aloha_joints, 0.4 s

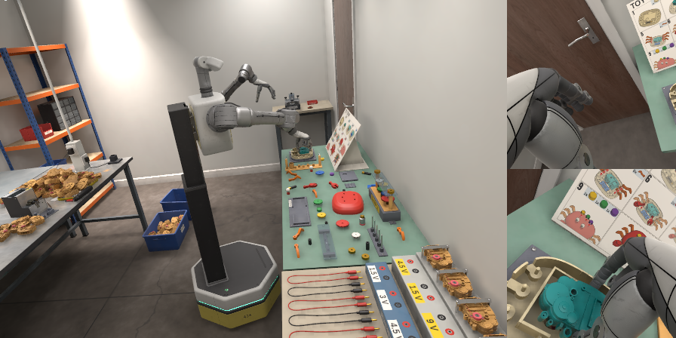R joints 79 -4 -79 50 -140 80 -82, 644 189 47, 2 3 -100, 93 -37 1, 35, tips 13 14 134, 17 83 135, 7 48 67, -11 47 60. L joints 15 74 18 133 74 -97 40, 499 454 377, 0 0 -100, -100 0 0, 104, tips 9 10 133, 25 -112 135, 7 -113 135, -11 -113 131. Torso joints 763. Base. Camera -144 -1706 807, 20 90 -38, 95 -27 -15
[0.259, 1.294, 0.313, 2.320, 1.285, -1.695, 0.701, 1.00, 0.009, 0.010, 0.133, 0.025, -0.112, 0.135, 0.007, -0.113, 0.135, -0.011, -0.113, 0.131, 1.379, -0.064, -1.371, 0.866, -2.439, 1.391, -1.427, 0.34, 0.013, 0.014, 0.134, 0.017, 0.083, 0.135, 0.007, 0.048, 0.067, -0.011, 0.047, 0.060, 0.763, 0.000, 0.000, 0.000]

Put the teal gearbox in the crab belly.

[0.259, 1.294, 0.313, 2.320, 1.285, -1.695, 0.701, 1.00, 0.009, 0.010, 0.133, 0.025, -0.112, 0.135, 0.007, -0.113, 0.135, -0.011, -0.113, 0.131, 1.379, -0.064, -1.371, 0.867, -2.439, 1.391, -1.426, 0.38, 0.012, 0.010, 0.134, 0.017, 0.086, 0.135, 0.007, 0.048, 0.068, -0.011, 0.046, 0.060, 0.763, 0.000, 0.000, 0.000]
